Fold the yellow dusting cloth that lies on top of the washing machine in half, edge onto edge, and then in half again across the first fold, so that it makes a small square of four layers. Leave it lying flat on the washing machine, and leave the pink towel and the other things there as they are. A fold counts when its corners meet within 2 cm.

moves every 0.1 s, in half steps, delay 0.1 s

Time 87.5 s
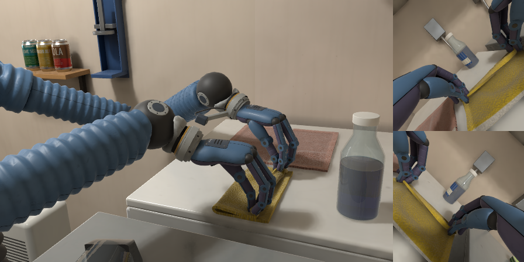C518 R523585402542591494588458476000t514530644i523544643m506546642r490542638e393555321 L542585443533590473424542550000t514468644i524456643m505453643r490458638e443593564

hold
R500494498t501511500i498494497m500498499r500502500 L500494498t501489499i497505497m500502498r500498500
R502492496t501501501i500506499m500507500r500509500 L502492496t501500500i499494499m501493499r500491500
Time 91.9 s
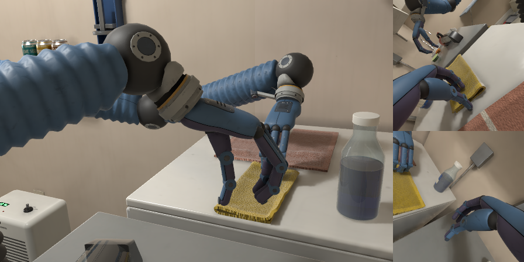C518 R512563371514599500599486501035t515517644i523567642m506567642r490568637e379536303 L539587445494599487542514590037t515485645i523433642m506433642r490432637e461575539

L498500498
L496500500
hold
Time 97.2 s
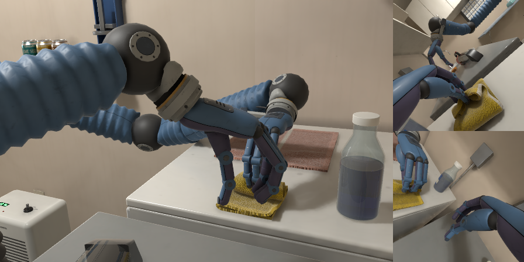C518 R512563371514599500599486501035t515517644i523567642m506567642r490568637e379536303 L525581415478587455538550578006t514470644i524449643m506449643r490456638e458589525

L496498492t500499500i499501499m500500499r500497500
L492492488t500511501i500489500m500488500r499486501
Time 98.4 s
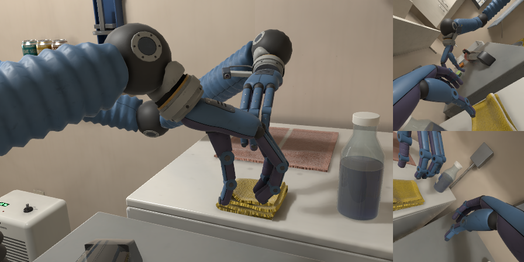C518 R512563371514599500599486501035t515517644i523567642m506567642r490568637e379536303 L523558418488591460521541589063t515498643i523419642m506419642r490418638e461579532

L495448578518458498500
L497462580516460498500
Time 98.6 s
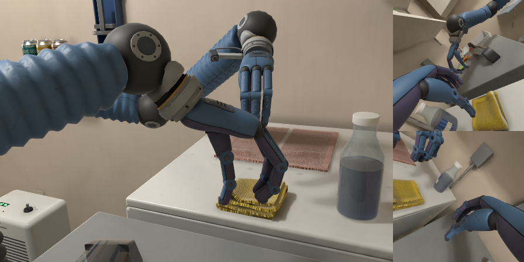C518 R512563371514599500599486501035t515517644i523567642m506567642r490568637e379536303 L523552426495594465506535594063t515498643i523419642m506419642r490418638e460575541

L497476568514468498500
L499486550510476498500
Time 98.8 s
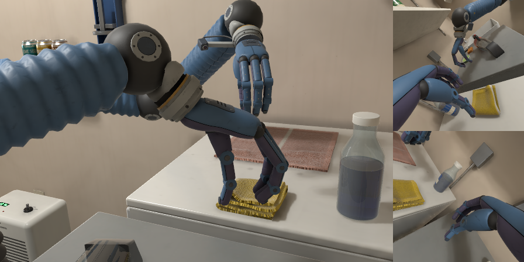C518 R512563371514599500599486501035t515517644i523567642m506567642r490568637e379536303 L523549435501596471492529595063t515498643i523419642m506419642r490418638e458571550

L498494526506488498500
R496498498
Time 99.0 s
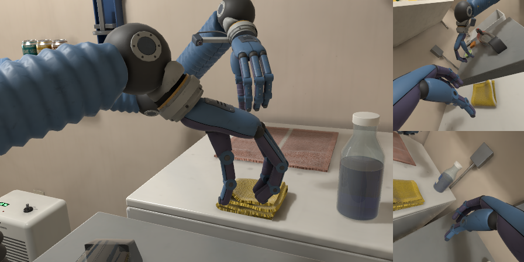C518 R512563371514599500599486501035t515517644i523567642m506567642r490568637e379536303 L523549440504596474485526595063t515498643i523419642m506419642r490418638e457569556

hold
L498494498500500500500
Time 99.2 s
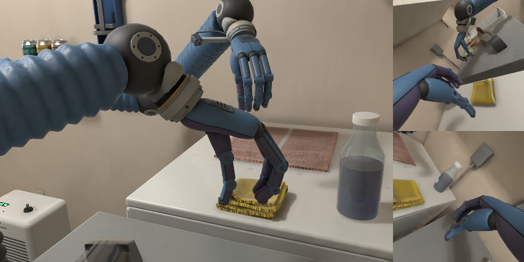C518 R512563371514599500599486501035t515517644i523567642m506567642r490568637e379536303 L523549440504597474485526595063t515498643i523419642m506419642r490418638e457569557

hold
L496496500
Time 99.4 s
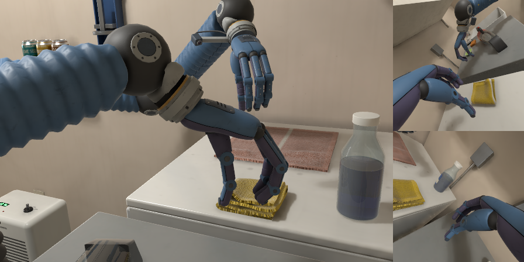C518 R512563371514599500599486501035t515517644i523567642m506567642r490568637e379536303 L523549440504597474485526595063t515498643i523419642m506419642r490418638e457569557

R498496500
hold
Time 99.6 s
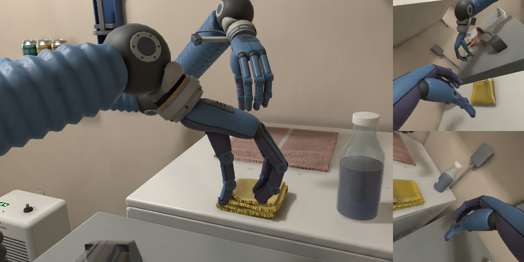C518 R512563371514599500599486501035t515517644i523567642m506567642r490568637e379536303 L523549441504597474485526595063t515498643i523419642m506419642r490418638e457569557

hold
hold
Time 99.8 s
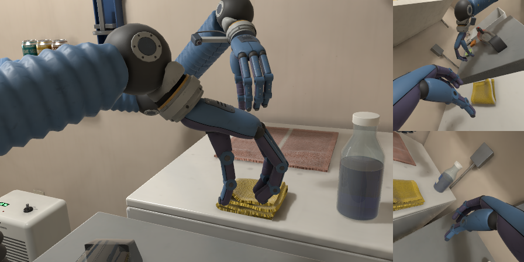C518 R512563371514599500599486501035t515517644i523567642m506567642r490568637e379536303 L523549441504597474485526595063t515498643i523419642m506419642r490418638e457569557

hold
hold
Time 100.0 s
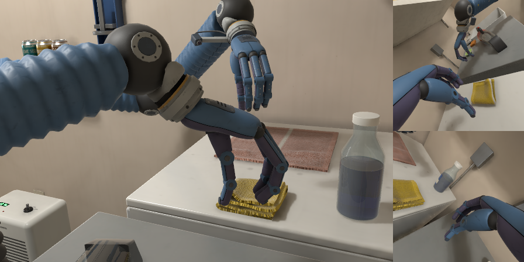C518 R512563371514599500599486501035t515517644i523567642m506567642r490568637e379536303 L523549440504597474485526595063t515498643i523419642m506419642r490418638e457569557

hold
hold
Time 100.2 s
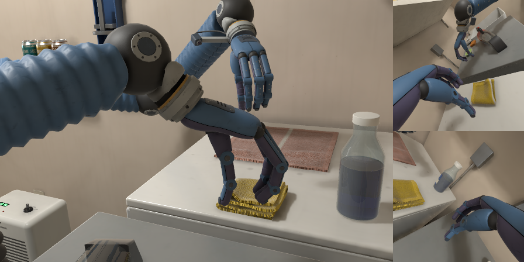C518 R512563371514599500599486501035t515517644i523567642m506567642r490568637e379536303 L523549440504597474485526595063t515498643i523419642m506419642r490418638e457569557

hold
hold
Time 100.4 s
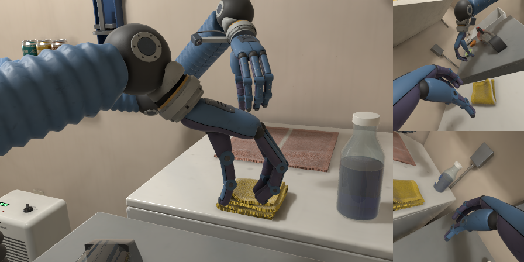C518 R512563371514599500599486501035t515517644i523567642m506567642r490568637e379536303 L523549440504597474485526595063t515498643i523419642m506419642r490418638e457569557

done
